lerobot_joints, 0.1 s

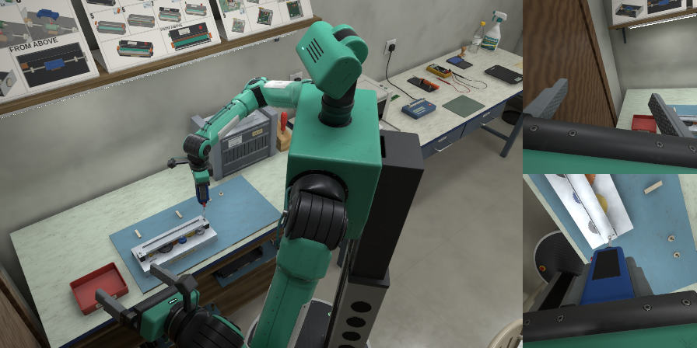R joints 57 45 -80 116 63 -87 -139, 474 -180 238, 0 0 -100, 47 -88 0, 42. L joints 11 27 63 135 92 -93 141, 396 461 625, 89 -45 -7, -44 -81 -38, 110. Torso joints 831. Base. Camera 101 849 1278, 11 -74 -66, -99 -17 2
{"right_j1.pos": 56.8, "right_j2.pos": 45.0, "right_j3.pos": -79.6, "right_j4.pos": 115.5, "right_j5.pos": 63.0, "right_j6.pos": -87.4, "right_j7.pos": -139.1, "right_grip.pos": 38, "left_j1.pos": 11.2, "left_j2.pos": 26.9, "left_j3.pos": 62.6, "left_j4.pos": 135.0, "left_j5.pos": 91.8, "left_j6.pos": -92.6, "left_j7.pos": 141.3, "left_grip.pos": 100, "t1.pos": 830.9, "forward.pos": 0.0, "left.pos": 0.0, "turn_left.pos": 0.0}

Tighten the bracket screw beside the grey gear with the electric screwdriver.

{"right_j1.pos": 56.4, "right_j2.pos": 44.8, "right_j3.pos": -79.9, "right_j4.pos": 115.1, "right_j5.pos": 62.5, "right_j6.pos": -86.9, "right_j7.pos": -139.2, "right_grip.pos": 29, "left_j1.pos": 11.2, "left_j2.pos": 26.9, "left_j3.pos": 62.6, "left_j4.pos": 135.0, "left_j5.pos": 91.8, "left_j6.pos": -92.6, "left_j7.pos": 141.3, "left_grip.pos": 100, "t1.pos": 831.0, "forward.pos": 0.0, "left.pos": 0.0, "turn_left.pos": 0.0}
